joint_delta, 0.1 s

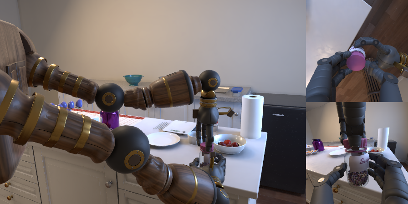R joints 53 -9 1 106 -63 -42, 718 88 104, 40 91 2, 91 -40 1, 47, tips 0 -32 145, 23 33 147, 0 33 147, -23 32 146. L joints 60 -14 41 -7 -103 82, 716 89 172, -2 0 -100, -31 -95 1, 40, tips 0 27 145, 23 -22 146, 0 -31 147, -23 -17 145. Torso joints 903. Camera 284 -649 540, 29 93 -24, 95 -31 -3

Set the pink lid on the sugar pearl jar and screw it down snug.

R496501509498500508485t500528491i500484496m500484497r500483496 L495502507507499253485t500474490i500513496m500521495r500509497
